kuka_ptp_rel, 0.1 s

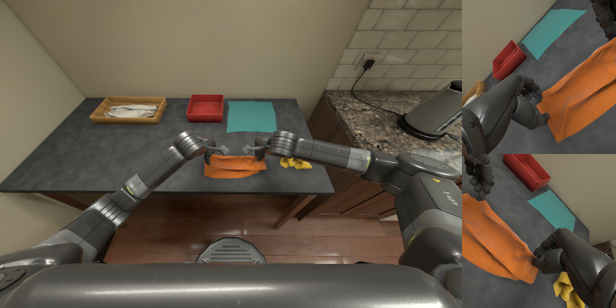R joints 62 42 -83 113 33 -70 67, 462 -120 54, 0 0 -100, 99 17 0, 0, tips 15 35 125, 22 49 125, 3 51 126, -13 48 122, -28 49 109. L joints 34 25 -46 110 19 -84 41, 466 90 47, 0 0 -100, -98 18 0, 47, tips 15 -16 124, 21 -77 125, 4 -78 126, -13 -78 122, -28 -80 109. Torso joints 369. Base. Head 0 53. Camera 68 0 593, 60 0 -80, 0 -100 0

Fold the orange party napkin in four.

R: PTP_REL {A1 0.12, A2 -0.02, A3 0.12, A4 0.15, A5 0.17, A6 -0.23, A7 -0.03}
L: GRIP(46.9)
